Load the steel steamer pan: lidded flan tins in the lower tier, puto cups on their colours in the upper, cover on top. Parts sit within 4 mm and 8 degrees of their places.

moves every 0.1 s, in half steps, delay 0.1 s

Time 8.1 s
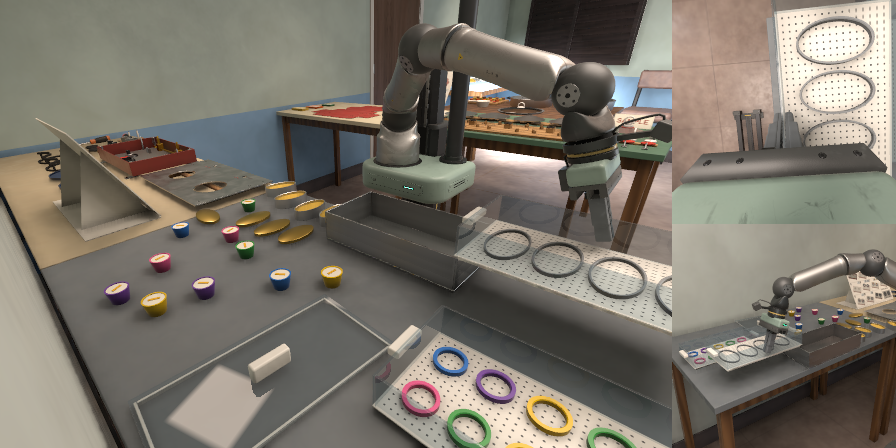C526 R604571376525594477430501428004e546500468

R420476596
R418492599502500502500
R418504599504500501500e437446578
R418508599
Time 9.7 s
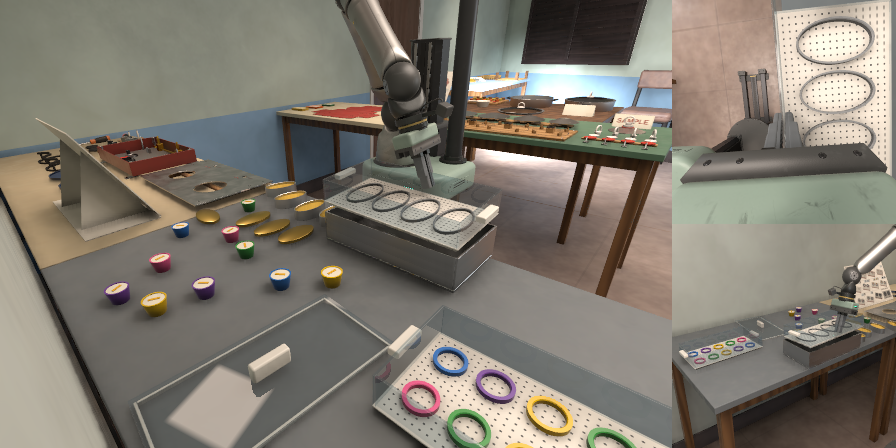C526 R551573440527595482431506428004e512466521

hold
R500504500
R500510500498498502500
R500510500
R500510498
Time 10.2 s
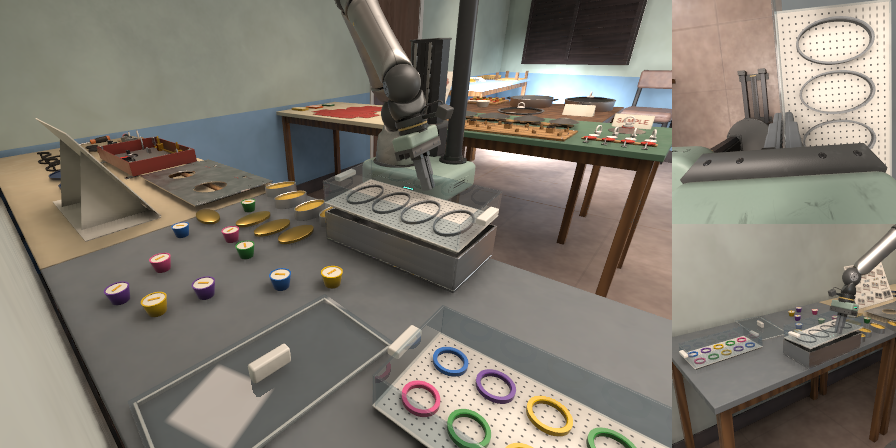C526 R551574440527595482431506428004e512466520

R499508494
R498506492496500501500
R499506496492500502500
R500512500493500504500
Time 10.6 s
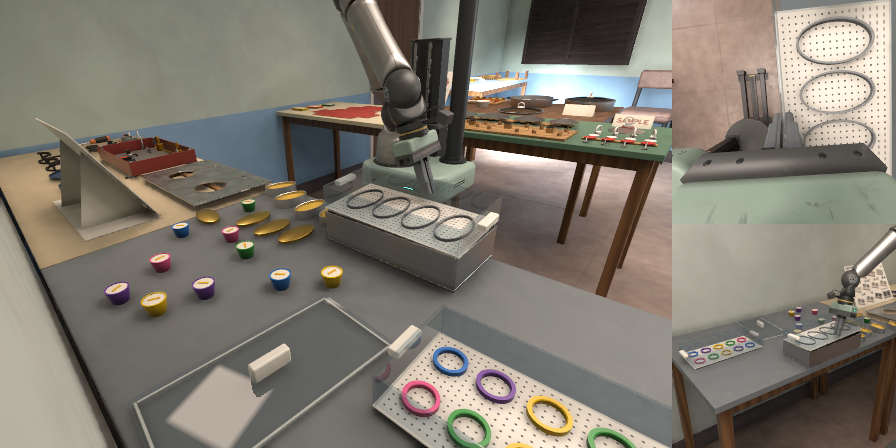C526 R551577439527595482431506428004e511467518

R500514502493500504500
R501512504493500504500
hold
hold
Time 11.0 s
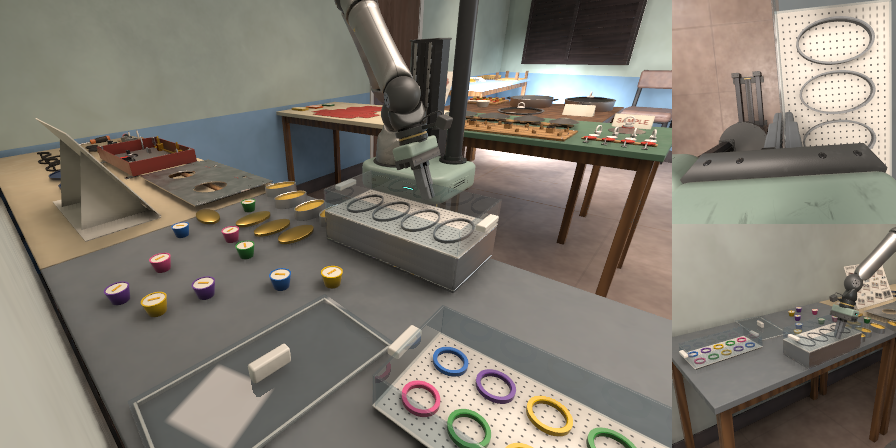C526 R551580439525594477431501428004e513467518

hold
R500502500500500500516
hold
hold
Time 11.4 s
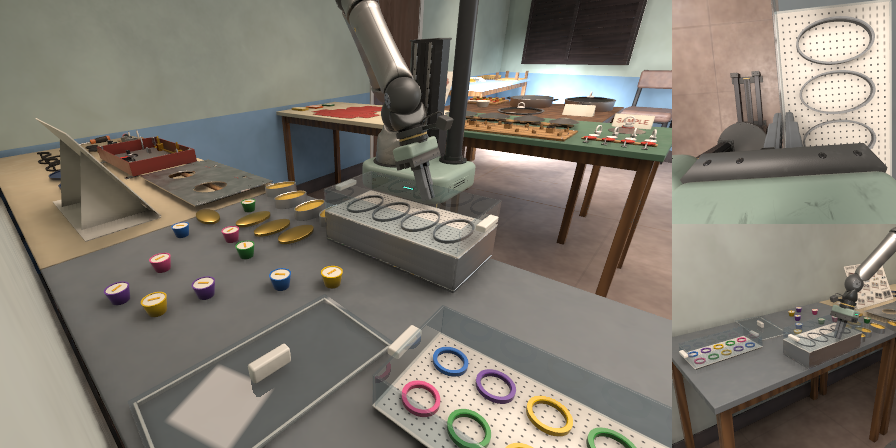C526 R551580439525594477431500428005e513467518

hold
hold
hold
R500484500
R496464503500502500500
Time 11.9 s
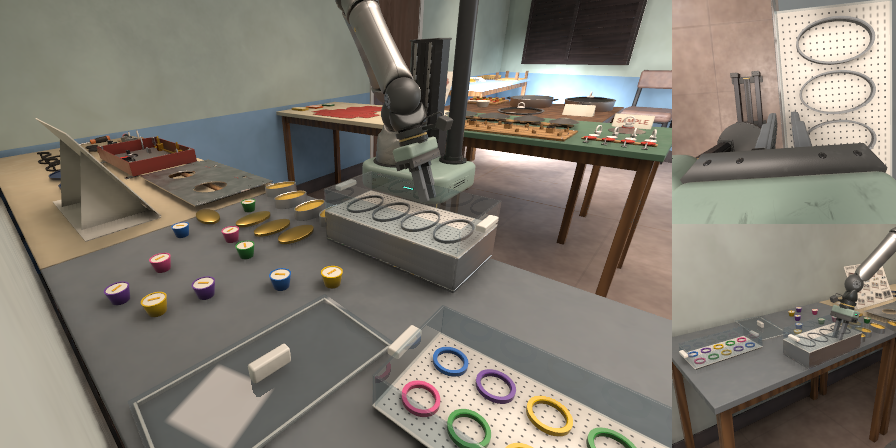C526 R551580439525594477431500428020e513467518

R480438510500512502500
R459426519503524504540e537464570
R435448532507540505540
R416480540511552506540
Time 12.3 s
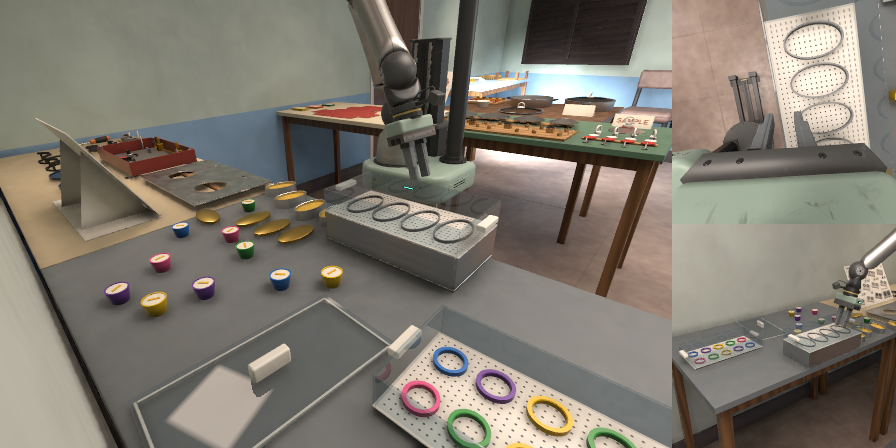C526 R545566442520595475422500438043e518461529

R411496545511554506512
R410500547511556506500
R410502547513556503500
R412502547513556501500
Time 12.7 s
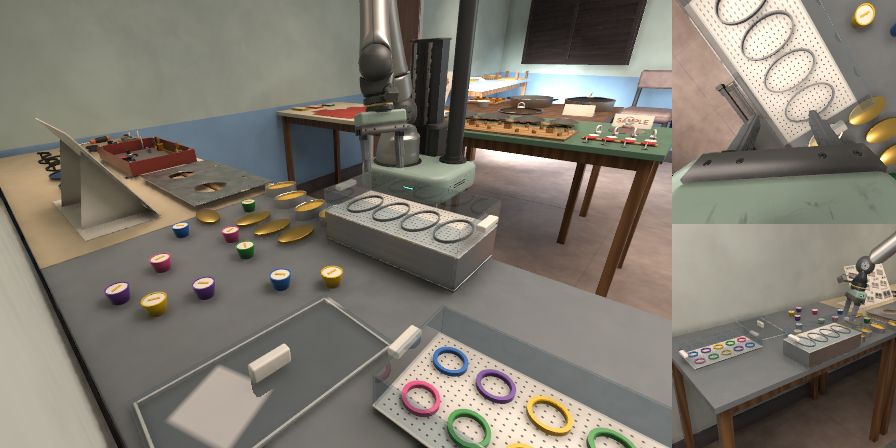C526 R525565452505597478403500476070e530456538

R410500549513556501500
R412500549515556501500
R412506549514556499500
R414514548512554498500
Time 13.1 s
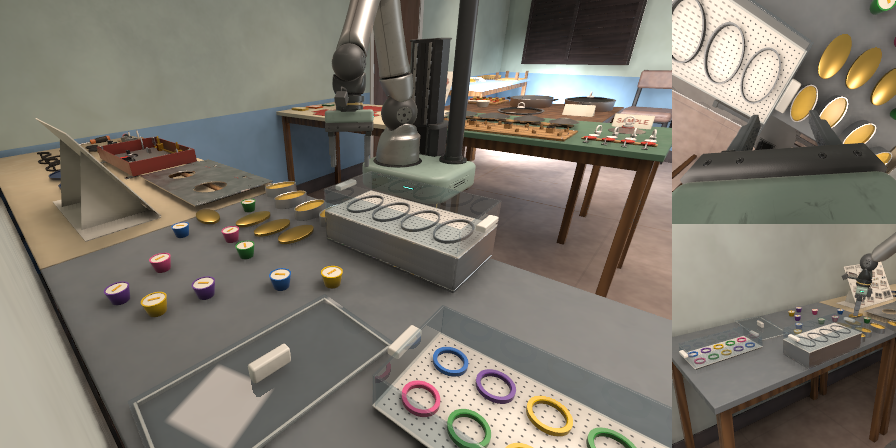C526 R505566463498599487402500519070e533455539

R414526548511554496500
R418540546511554496500
R427566540509548496500e420528488
R441584533507538496500
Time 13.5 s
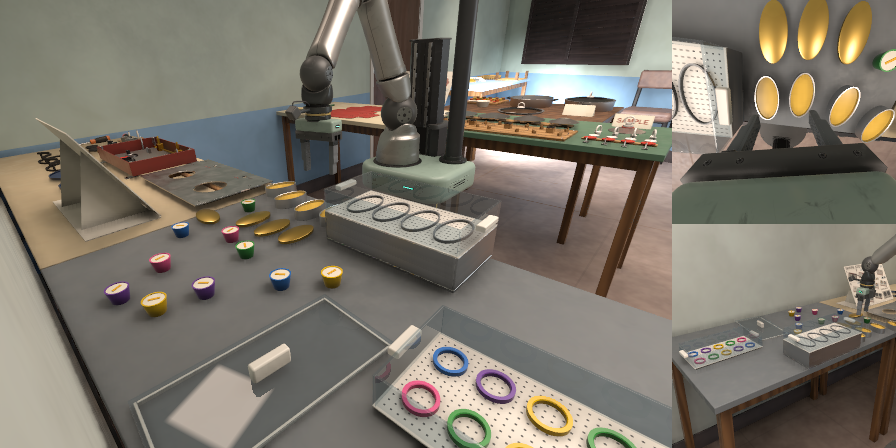C526 R488571472498600496416500554070e523458538

R463588520505524497500
R486578509502512500500
R496556503500504500500
R498534500
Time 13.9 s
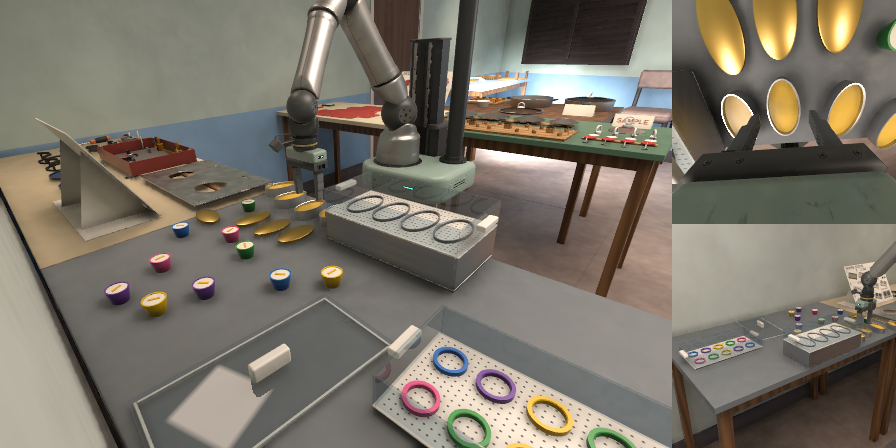C526 R479591477500600500429500570070e506465533

R500516500
hold
hold
hold
R502512500
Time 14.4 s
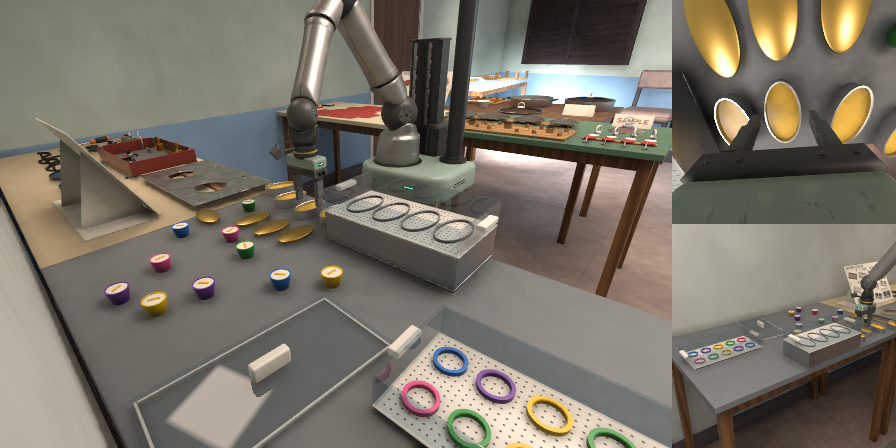C526 R479594477500600500429500570070e504467531

R502524500
R500524500
R500518500
R500510500
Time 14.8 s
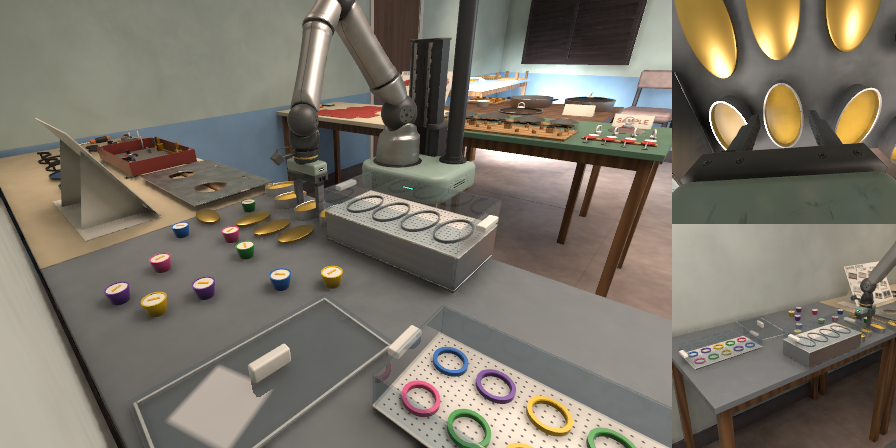C526 R479598477500600500428500570070e502469529

hold
hold
R500500500500500500482
hold
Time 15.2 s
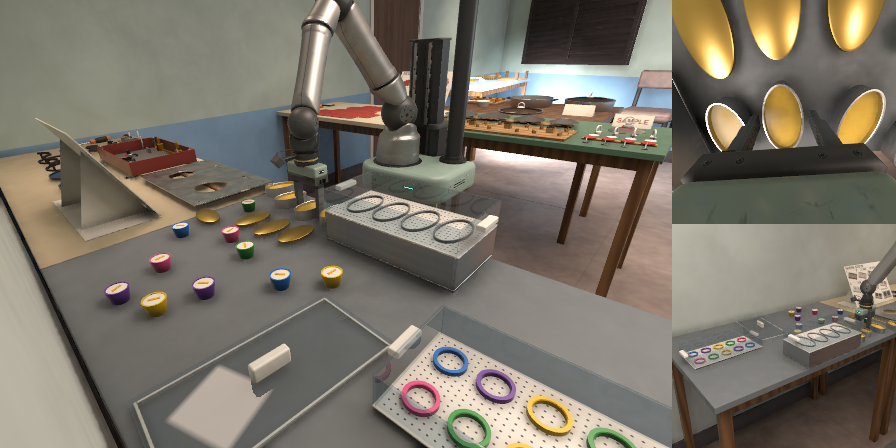C526 R479599477500600500428500570070e501469528

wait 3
R500500500500500500496
hold
hold
R500482500
R502460500
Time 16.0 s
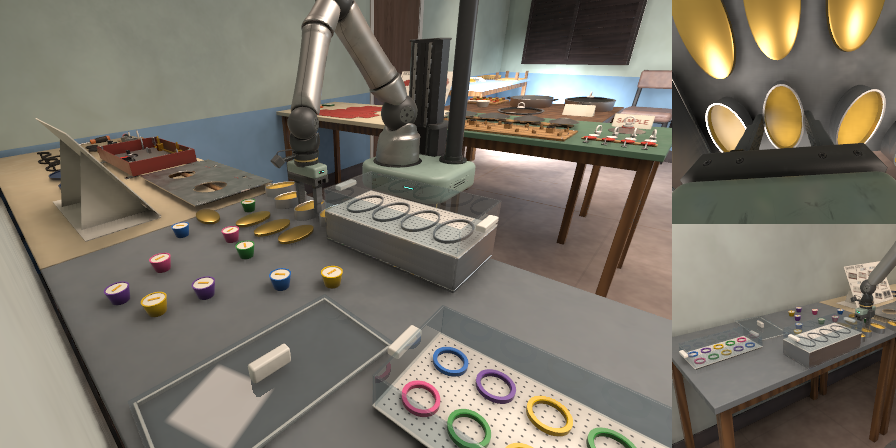C526 R479599477500600500428500570056e501469528

R505426495
R514398487
R529390474
R544396458e564472515
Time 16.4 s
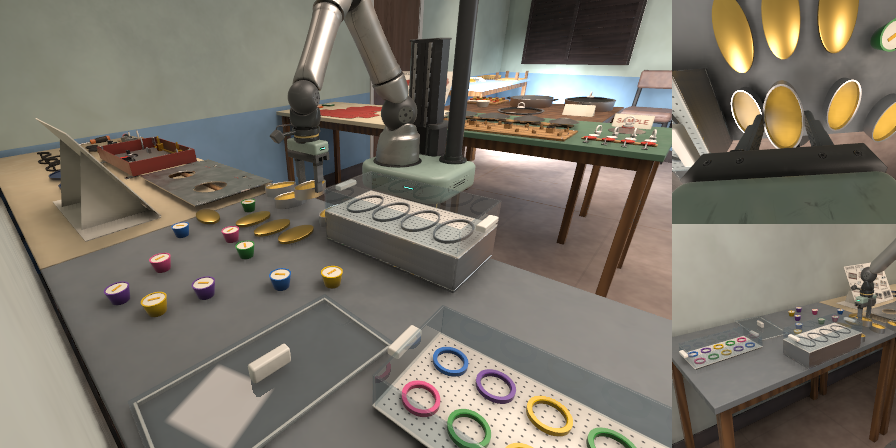C526 R481581475500600500429500570056e511463534

R562414442e549482502
R576434431
R584454421
R587470419
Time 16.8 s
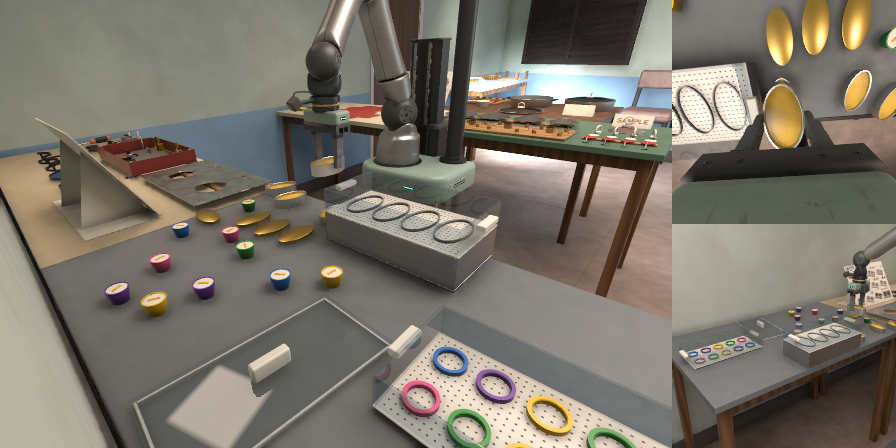C526 R496563461500600500429500570056e523458535

R589486416500498500500
R590498414
R591514416500498498500
R584530423
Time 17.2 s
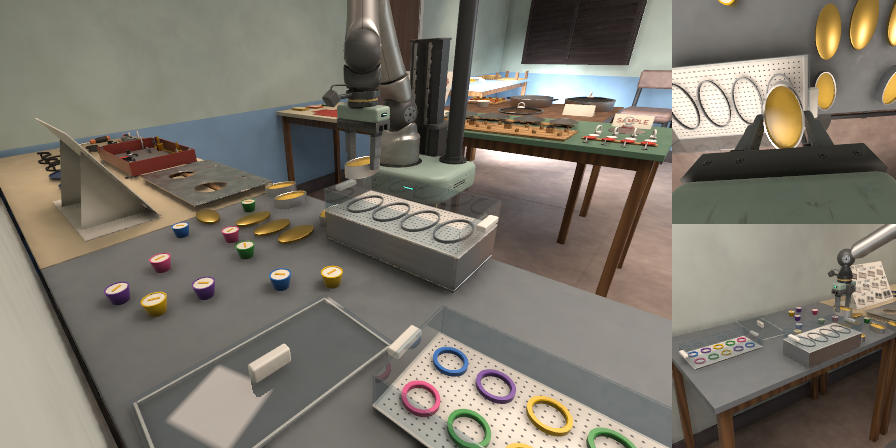C526 R517561443500600501428499569056e523460525

R562552442e478534433
R538564466e478532445
R515554485e487522466
R505534497e492514481
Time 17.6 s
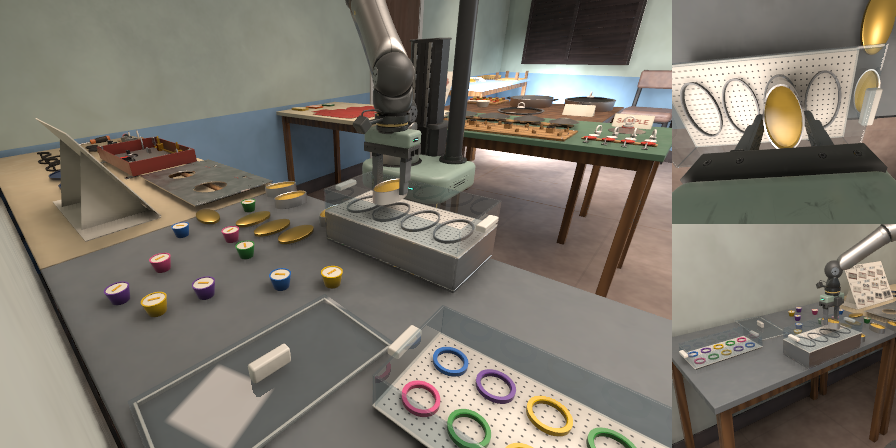C526 R528571432500600501428500569056e519467510

R500516500
hold
hold
hold
R500504500
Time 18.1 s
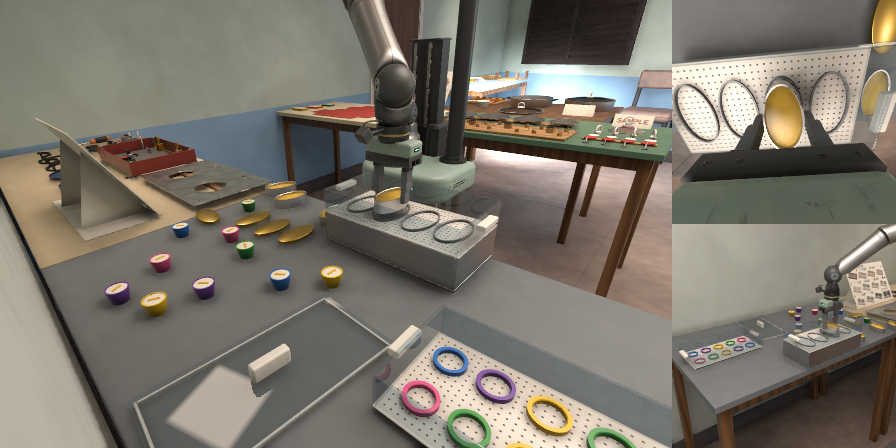C526 R529576432500600500428500569056e518469507

R500512500
R500514500
R500512502
R500510502
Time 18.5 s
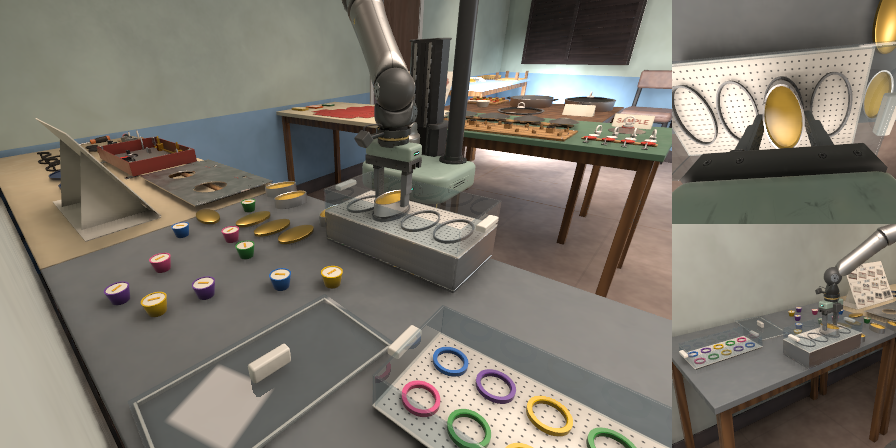C526 R529578432501600500428500569056e517470506

R498508500
hold
R500500500
hold
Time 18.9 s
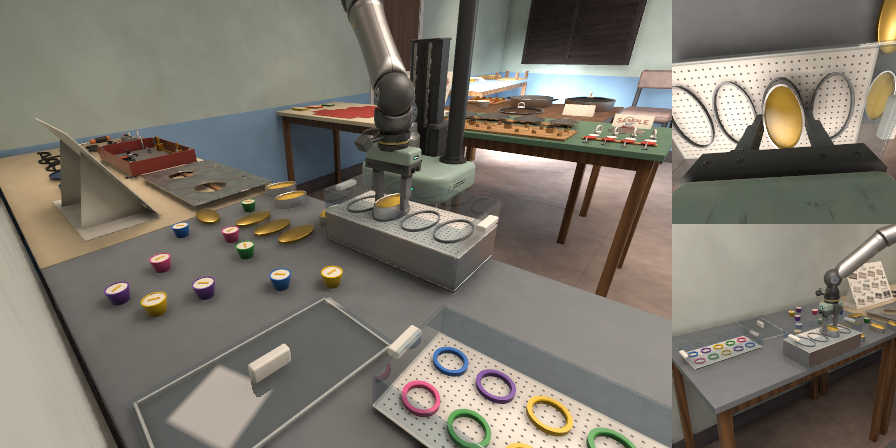C526 R529580432500600500427500569056e517470506

hold
R500500500500500500510
R500500500500500500506
hold
hold
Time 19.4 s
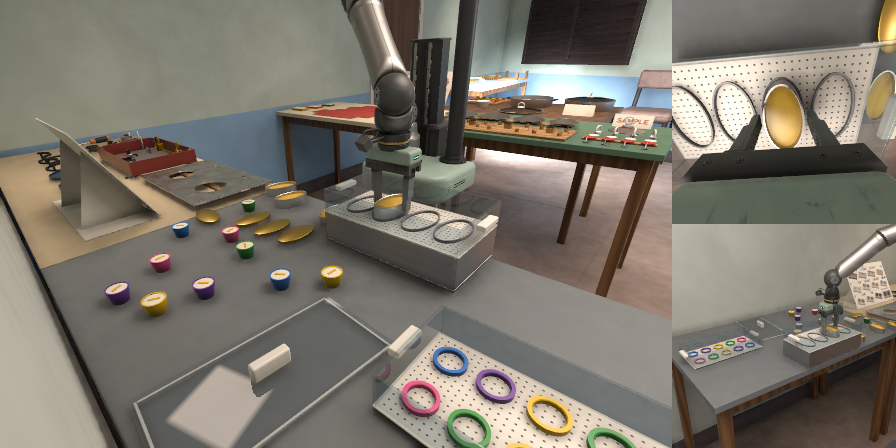C526 R529580432500600500427500569066e517470506

hold
hold
R500482500
R495460505
R478434523500502500500
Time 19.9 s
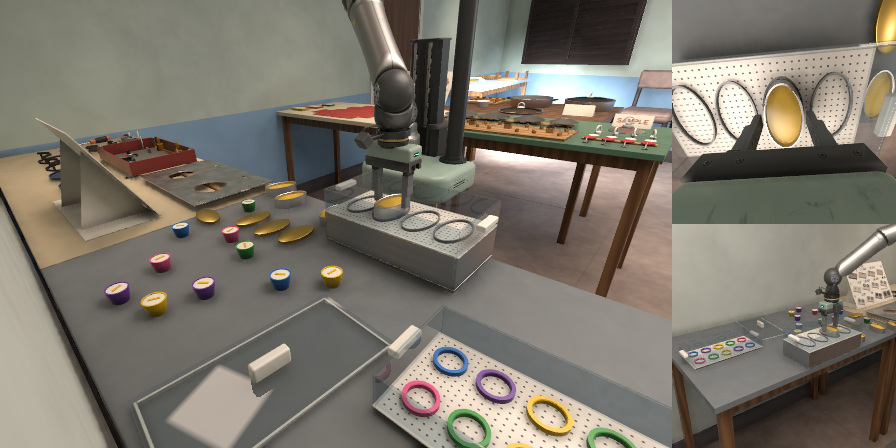C526 R529577432500600500428500569062e517470506

R458422543500504500500
R434442567500506500500
R419474582500508500508
R410496590502510500500
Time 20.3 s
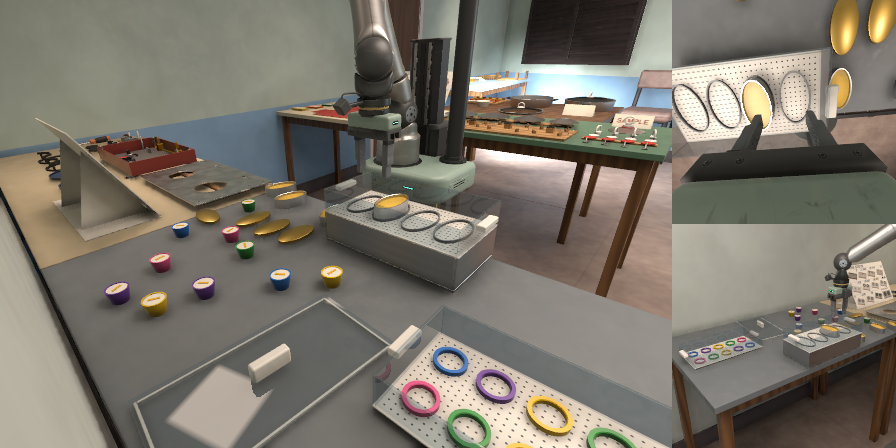C526 R517564443500600500430500572062e521462520

R411506592502510500500e509484555
R411512592500508502500e506488550
R411514592500508502500
R410516590500508500500
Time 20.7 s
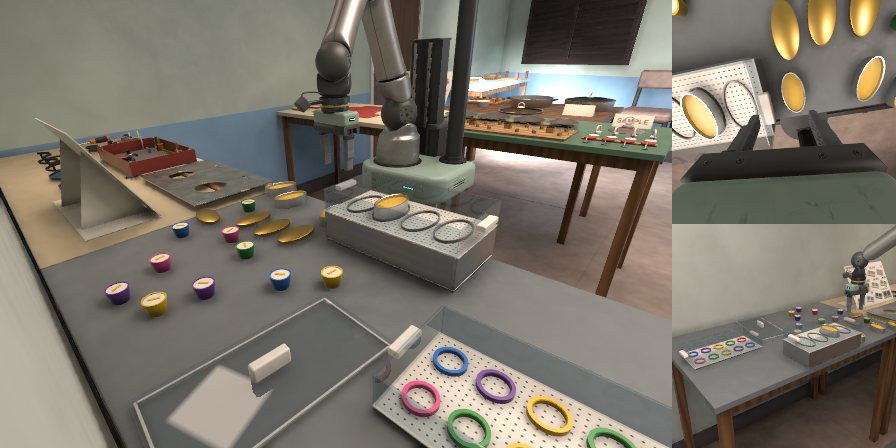C526 R497565464500600500435500576070e524458533

R410518590500510500500
R413526592500510502500
R414536587500508502500
R421556580502506500500
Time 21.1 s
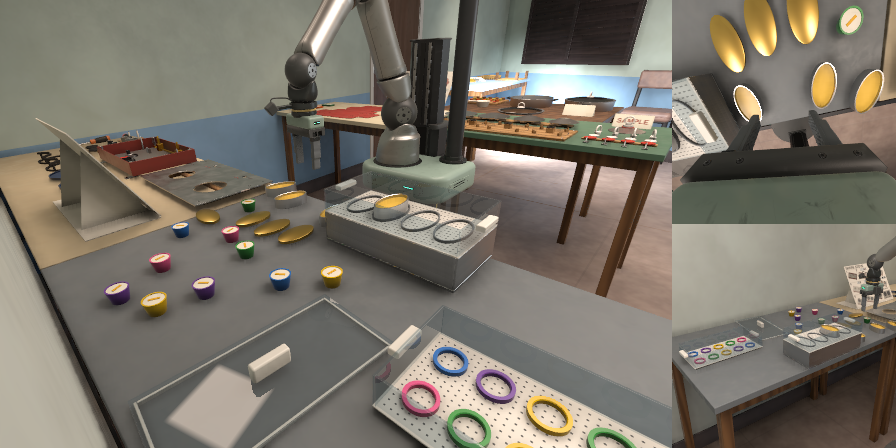C526 R480569481500600500440500580070e523457540

R431572570502506500500
R453582549500506502500
R475582528
R490562510e450526496
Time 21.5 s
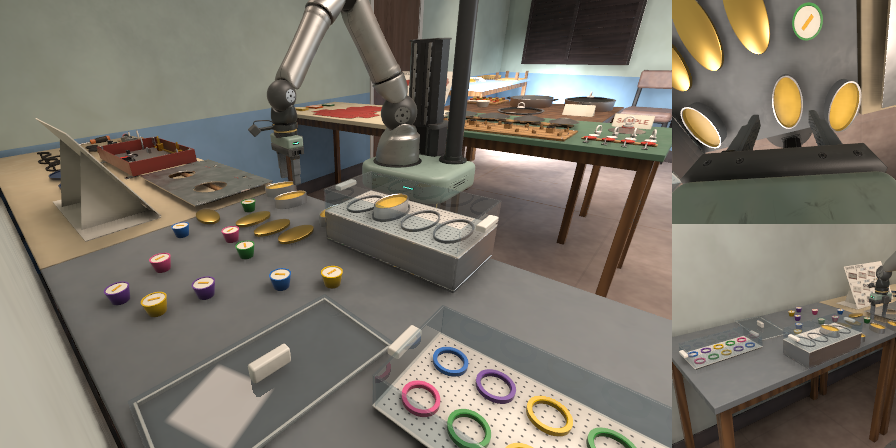C526 R464587497500600500444500583070e510462542

R496538503e469518496
R500518500
hold
hold
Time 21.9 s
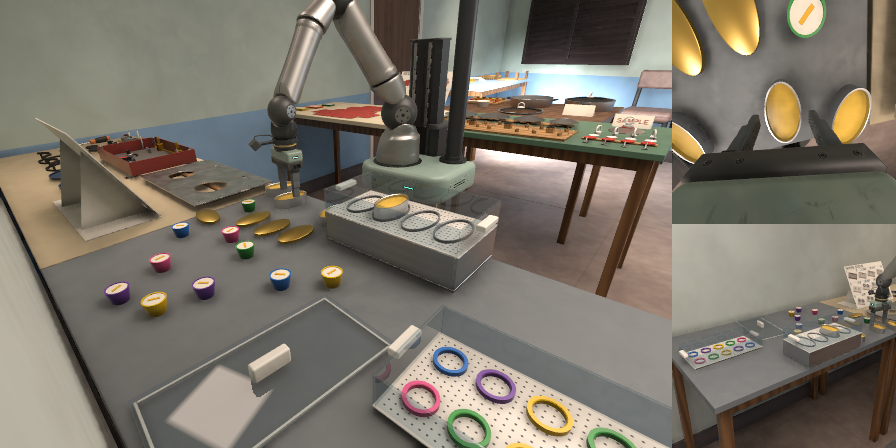C526 R463594497500600500444500583070e502466541

hold
R500512500
R500522500
R500524500
R502518500
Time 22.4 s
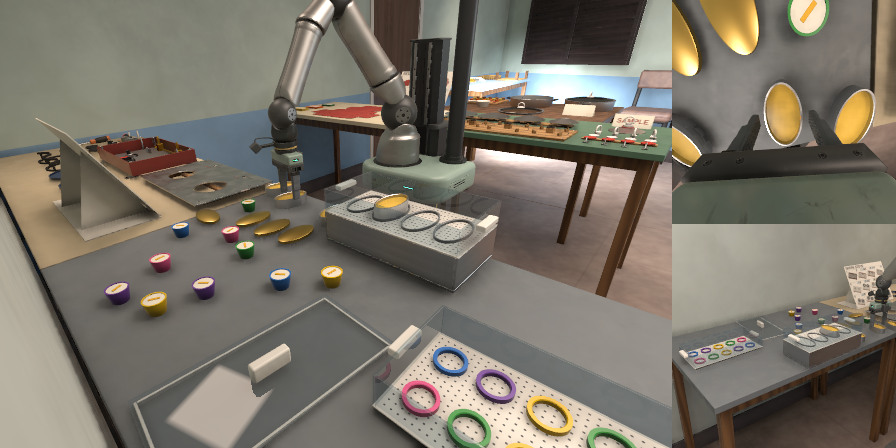C526 R463597498500600500444500583070e500467540

R502510498
hold
R498500500
hold
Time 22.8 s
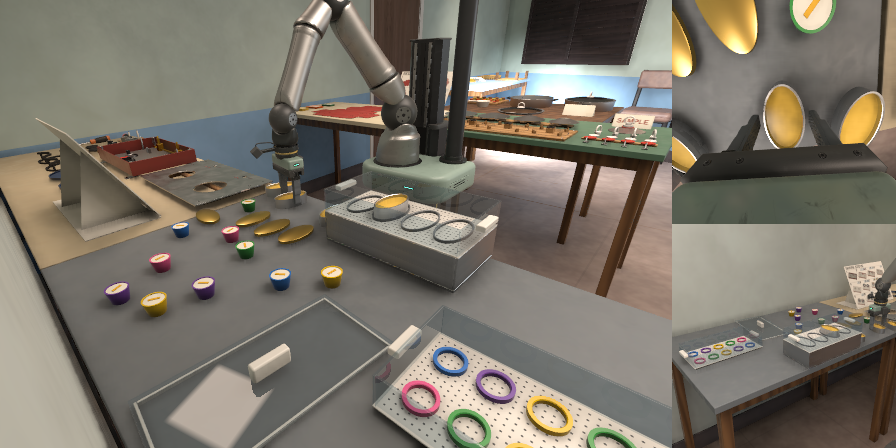C526 R463599497500600500444500583070e499469539

hold
hold
R500500500500500500482
hold
hold
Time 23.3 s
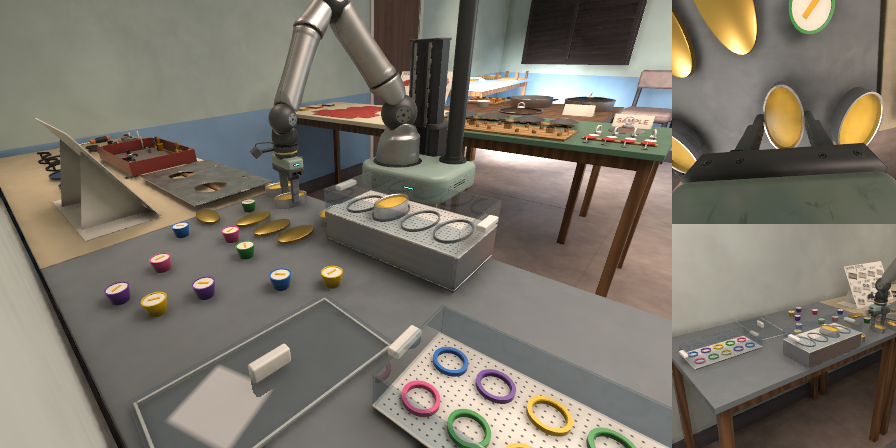C526 R463599497499600500444500583055e499469539

hold
R500500500500500500496
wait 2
R500482500
R502460500
R509428492
R517402482500498500500
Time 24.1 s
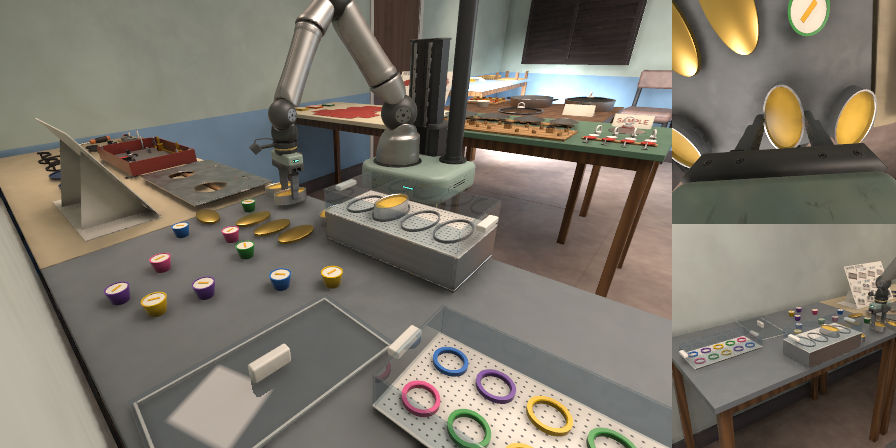C526 R463595497499600500444500583056e502467541

R536396466500496498500
R552408446500496498500
R565426431500494500500
R576444423500494500500
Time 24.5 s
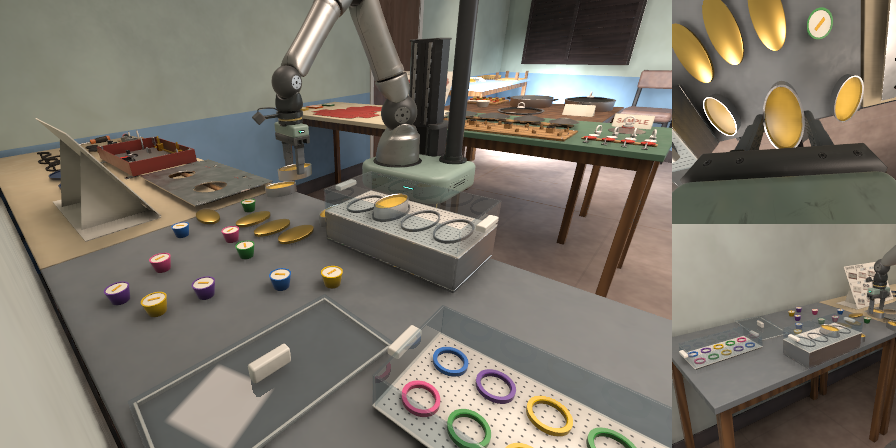C526 R469576492500600500443500582056e519458542

R581460416500494500500
R584472413500494500500
R586482413500494498500e497504476
R586488413500492498500e486508472
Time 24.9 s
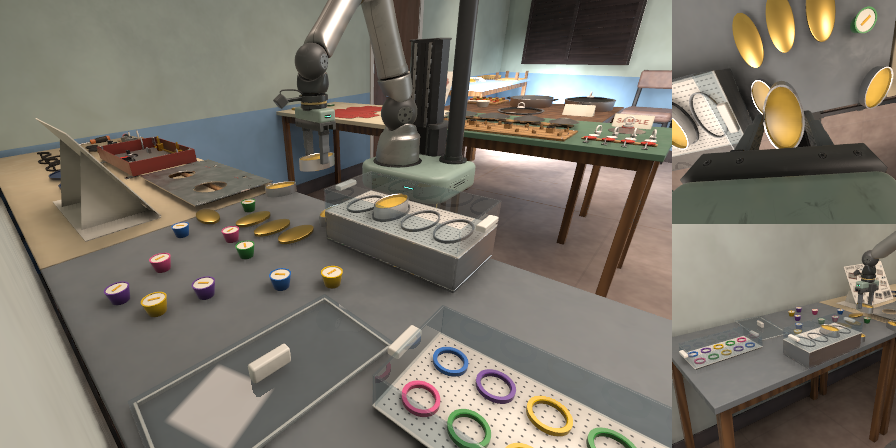C526 R489564472499600500439499579056e527456538

R586490411500492500500
R588490410500494500500
R586490411500494500500
R586490413500492498500
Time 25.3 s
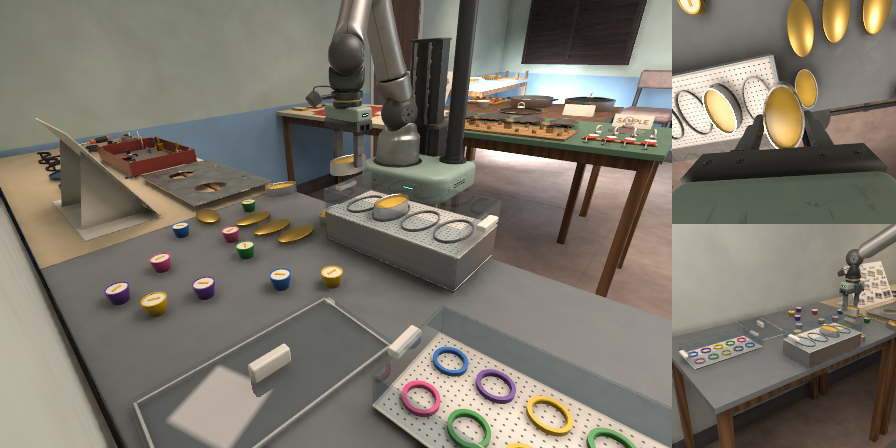C526 R508562452499600501435499576056e524459529

R588496412500492498500
R586504411498494500500e487532427
R584518413498494500500e489540418
R579532420500494500500
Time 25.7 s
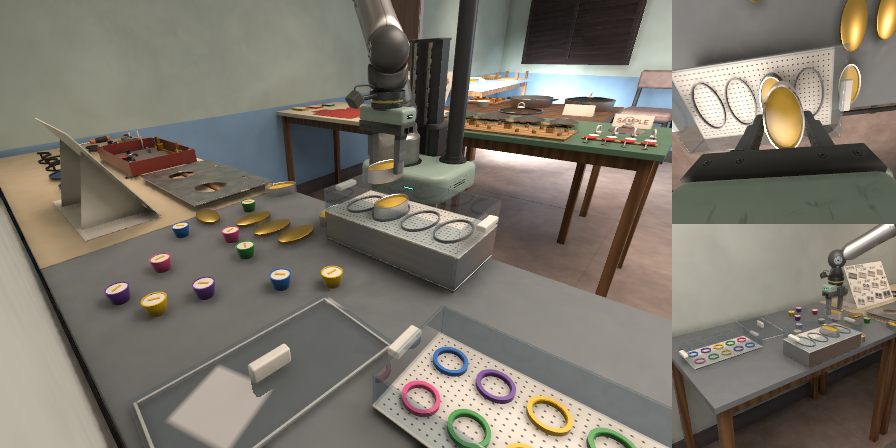C526 R528561433500600501431499572056e522464514

R561550440500494500500
R537562462
R515552483
R505534495
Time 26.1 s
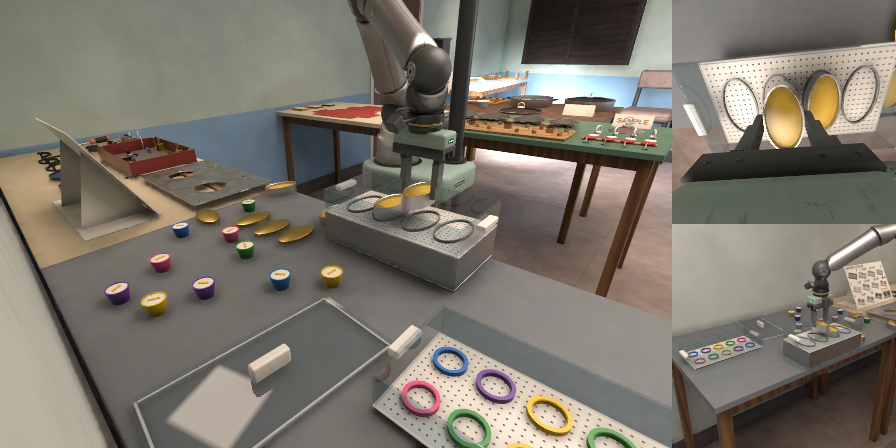C526 R541569420499600501428499569056e522474498

R500516500
R498504500
hold
hold
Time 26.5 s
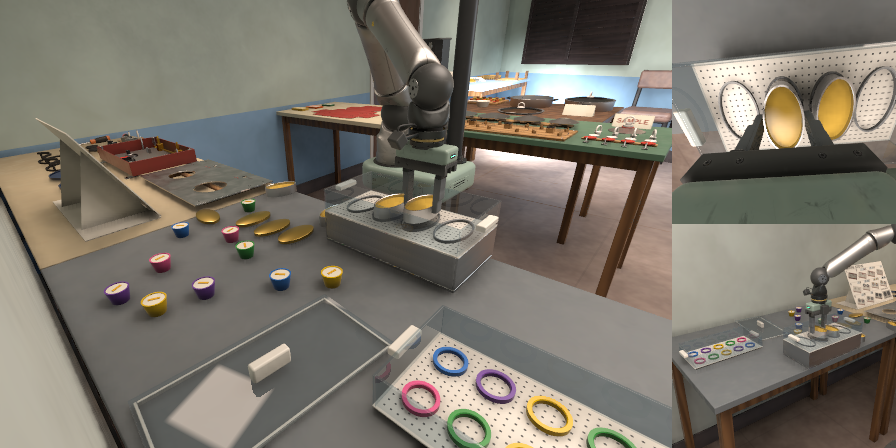C526 R542576419499600501428499570056e521475495

R500504500
R500512500
R500514500
R500512500
